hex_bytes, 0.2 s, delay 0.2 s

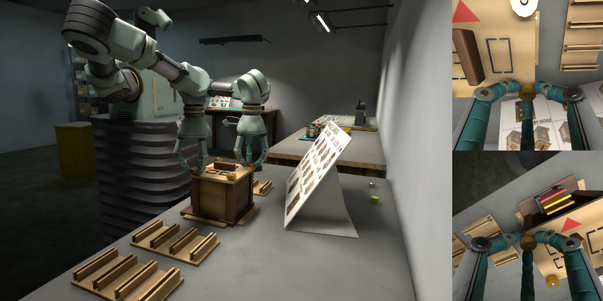R -88 231 804, 0 100 0, 99 0 12, 27, tips 0 -21 146, 18 10 147, -19 11 146. L 79 233 885, 0 100 0, -4 0 100, 27, tips 0 21 147, 18 -11 147, -19 -11 147. Base. Camera 387, 0 22 98, 100 -1 0

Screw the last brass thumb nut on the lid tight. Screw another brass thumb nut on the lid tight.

7F57FB8038018048A3F5A8008DA7866BF74D7429367587397FA7FD8037FC802887F4F8007037776CD8BA73C9398BB734800800800
